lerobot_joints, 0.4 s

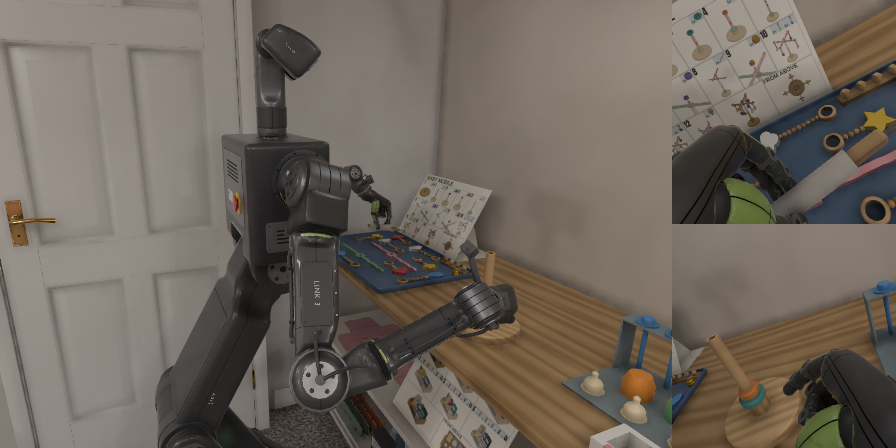R joints -17 29 23 120 81 -57 23, 398 -254 971, 19 85 -49, 98 -19 4, 47, tips 15 4 125, 16 89 126, 6 43 74, -10 40 66, -21 39 60. L joints 37 58 -25 73 73 -60 2, 553 456 937, -1 -22 -98, -100 -2 2, 16, tips 16 -28 126, 20 -60 126, 4 -59 125, -10 -40 66, -22 -39 60. Torso joints 473. Base. Camera -236 -947 1383, 38 89 -27, 92 -39 0
{"right_j1.pos": -17.2, "right_j2.pos": 29.3, "right_j3.pos": 23.0, "right_j4.pos": 120.2, "right_j5.pos": 80.9, "right_j6.pos": -57.2, "right_j7.pos": 23.3, "right_grip.pos": 49, "right_thumb_x.pos": 15.3, "right_thumb_y.pos": 3.9, "right_thumb_z.pos": 124.8, "right_index_x.pos": 15.5, "right_index_y.pos": 89.0, "right_index_z.pos": 125.6, "right_middle_x.pos": 6.3, "right_middle_y.pos": 43.3, "right_middle_z.pos": 74.2, "right_ring_x.pos": -9.8, "right_ring_y.pos": 39.9, "right_ring_z.pos": 66.4, "right_little_x.pos": -21.3, "right_little_y.pos": 39.3, "right_little_z.pos": 60.1, "left_j1.pos": 36.5, "left_j2.pos": 58.4, "left_j3.pos": -25.4, "left_j4.pos": 73.4, "left_j5.pos": 73.4, "left_j6.pos": -60.4, "left_j7.pos": 1.6, "left_grip.pos": 17, "left_thumb_x.pos": 16.0, "left_thumb_y.pos": -28.5, "left_thumb_z.pos": 125.8, "left_index_x.pos": 20.2, "left_index_y.pos": -60.5, "left_index_z.pos": 125.7, "left_middle_x.pos": 3.9, "left_middle_y.pos": -59.3, "left_middle_z.pos": 124.7, "left_ring_x.pos": -9.7, "left_ring_y.pos": -40.3, "left_ring_z.pos": 65.9, "left_little_x.pos": -21.7, "left_little_y.pos": -39.2, "left_little_z.pos": 59.7, "t1.pos": 473.5, "forward.pos": 0.0, "left.pos": 0.0, "turn_left.pos": 0.0}

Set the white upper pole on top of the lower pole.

{"right_j1.pos": -17.2, "right_j2.pos": 29.3, "right_j3.pos": 23.0, "right_j4.pos": 120.3, "right_j5.pos": 81.0, "right_j6.pos": -57.2, "right_j7.pos": 23.3, "right_grip.pos": 49, "right_thumb_x.pos": 15.5, "right_thumb_y.pos": 4.4, "right_thumb_z.pos": 124.8, "right_index_x.pos": 15.5, "right_index_y.pos": 88.9, "right_index_z.pos": 125.6, "right_middle_x.pos": 6.3, "right_middle_y.pos": 43.2, "right_middle_z.pos": 74.2, "right_ring_x.pos": -9.8, "right_ring_y.pos": 39.9, "right_ring_z.pos": 65.5, "right_little_x.pos": -21.0, "right_little_y.pos": 39.3, "right_little_z.pos": 60.2, "left_j1.pos": 37.2, "left_j2.pos": 57.6, "left_j3.pos": -21.8, "left_j4.pos": 86.1, "left_j5.pos": 79.0, "left_j6.pos": -66.3, "left_j7.pos": 21.0, "left_grip.pos": 2, "left_thumb_x.pos": 17.6, "left_thumb_y.pos": -53.4, "left_thumb_z.pos": 117.9, "left_index_x.pos": 19.8, "left_index_y.pos": -45.7, "left_index_z.pos": 120.5, "left_middle_x.pos": 4.5, "left_middle_y.pos": -49.5, "left_middle_z.pos": 119.9, "left_ring_x.pos": -9.8, "left_ring_y.pos": -40.2, "left_ring_z.pos": 66.0, "left_little_x.pos": -21.5, "left_little_y.pos": -39.3, "left_little_z.pos": 59.7, "t1.pos": 473.6, "forward.pos": 0.0, "left.pos": -0.2, "turn_left.pos": 0.0}
